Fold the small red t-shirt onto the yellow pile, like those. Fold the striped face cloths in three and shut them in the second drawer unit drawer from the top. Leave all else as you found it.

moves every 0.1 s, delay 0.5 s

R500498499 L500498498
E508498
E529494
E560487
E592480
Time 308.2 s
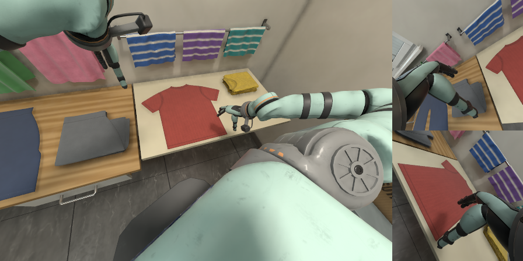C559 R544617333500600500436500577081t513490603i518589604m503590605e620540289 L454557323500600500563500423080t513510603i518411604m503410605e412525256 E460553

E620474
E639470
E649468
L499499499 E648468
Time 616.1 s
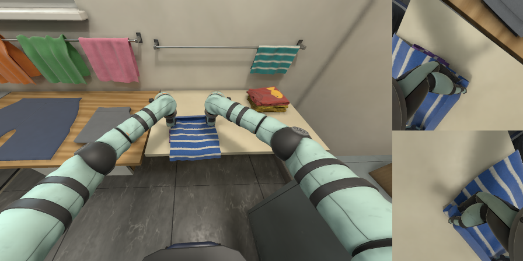C548 R520623382484550585509586451000t514533605i518542606m503537605e564570298 L472623380509550586505414550000t513467606i517458605m502460606e437577290 E497534

hold
hold
hold
hold
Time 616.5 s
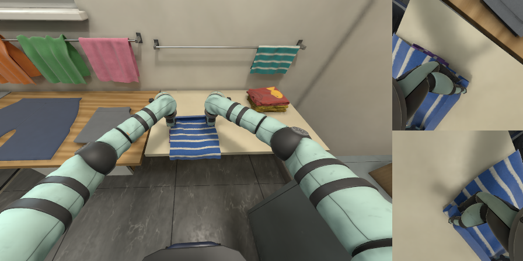C548 R520623382484550585509587451000t514533605i518542606m503537605e564570298 L472623380509550586505414550000t513467606i517458605m502460606e437577290 E497534

hold
hold
hold
hold
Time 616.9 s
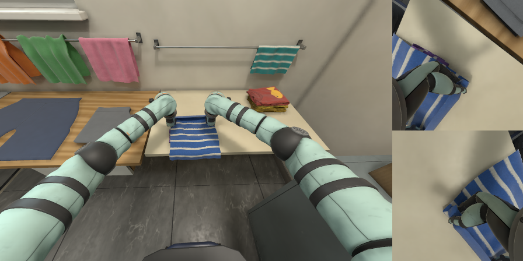C548 R520623382484550585509587451000t514533605i518542606m503537605e564570298 L472623380509550586505414550000t513467606i517458605m502460606e437577290 E497534

R500497496 L500497496
R501495494499500500500 L500495494
R502494491 L500494491499500501500
R502493489 L501493489
R502494488499500500500 L501494488499499500500
R503494488498500500500 L501495487
R502495488498500500500 L501495487499500500500
R502496488 L501496488498500500500
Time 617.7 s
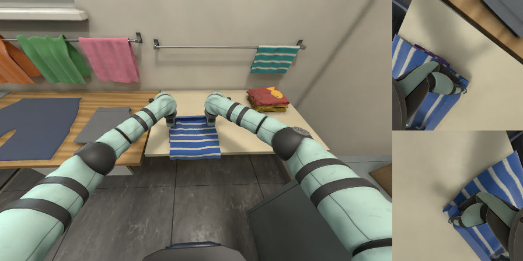C548 R520622381484551585509586450000t514533605i518542606m503537605e567570298 L472622379509550586505414550000t513467606i517458605m502460606e435578290 E497534

R502496488499500499500 L501496488498500500500i499514494
R502497488498500499500 L501497488498500500500
R502498487498500500500 L501498487
R502498487498500500500 L501498487498500500500
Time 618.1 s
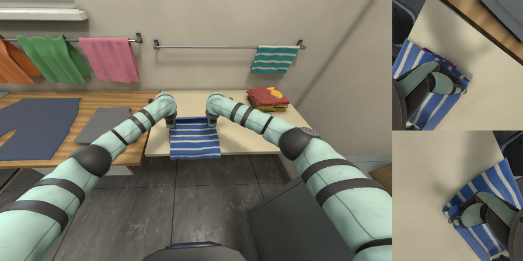C548 R521620376484552584509585449000t514533605i518542606m503537605e572569297 L472620374508552585505414551000t513467606i517458605m502460606e431580289 E497534

R502499488 L501499488
R501500488499500500500 L501500488499500500500
R501501488498500500500 L501501488498501500500
R501501488 L501501488
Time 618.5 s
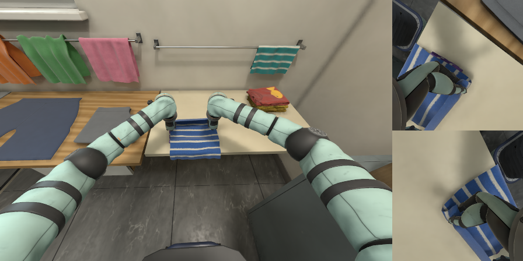C548 R522619371485554583510584447000t514533605i518542606m503537605e576569297 L473619369508554584505416554000t513467606i517459605m502460606e429581287 E497534

R501502488499500500500 L501502488499500500500
R501502488498500500500 L500502488e500507497
R501502488 L500502488498500500500e500507497
R501502489 L501502488
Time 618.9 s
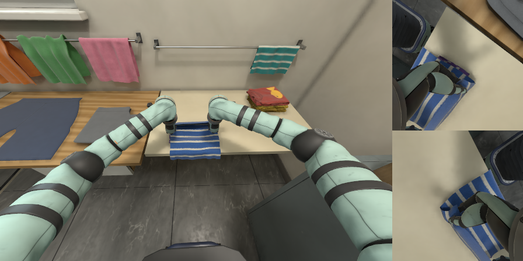C548 R522620366485556582510583445000t514533605i518542606m503537605e579570296 L474620364508555583506417555000t513467606i518459605m502460606e427583286 E497534

R501502489499500499500 L500503488
R500502489 L500503489499500500500
R500502491 L500502491
R501502493 L500501494
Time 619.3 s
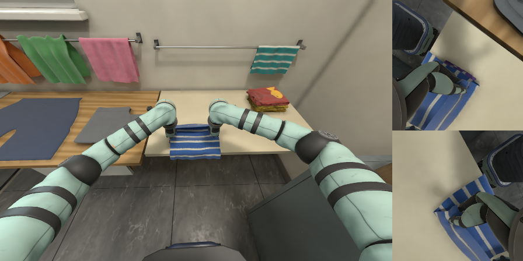C548 R523622361485558580510582443000t514533605i518542606m503537605e581570295 L474621359508557582506418557000t513467606i518459605m502460606e425585284 E497534

L500500496
R500499498
hold
hold
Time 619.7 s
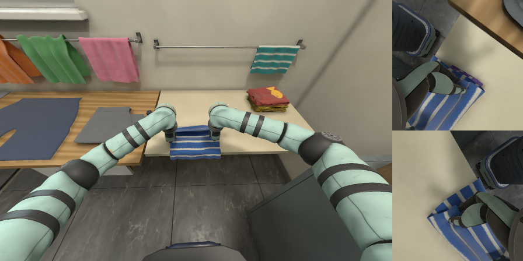C548 R523623357485558580511581443000t514533605i518542606m503537605e583571294 L474623354508558581506419558000t513467606i518459605m502460606e423587283 E497534

hold
R500497499498500500500 L499497499498500500500
R500496499497500500500t500514494i499491496m501500499 L499496499497500501500t501482493i499507497m502504497
R500496499497500500500t499501498i500505500m500510500 L500496499497500501500t500498498i500495500m501493500
